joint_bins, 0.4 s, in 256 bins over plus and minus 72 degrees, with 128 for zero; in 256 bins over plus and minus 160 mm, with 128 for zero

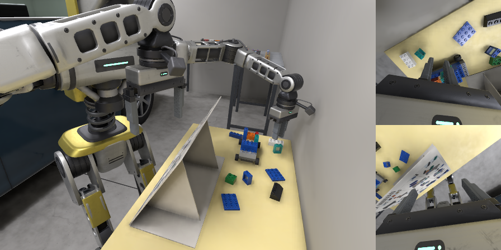R joints 100 22 -75 110 -74 104 -88, 340 -36 321, 0 0 -100, 0 -100 0, 110. L joints 88 75 -101 84 91 -76 -4, 424 481 118, 0 0 -100, -22 -97 0, 25. Torso joints 409. Base. Camera 690 -303 532, -62 64 -45, 71 70 3

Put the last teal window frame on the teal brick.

128 128 128 128 128 128 128 255 121 128 129 117 130 134 164 84 128 128 128 128
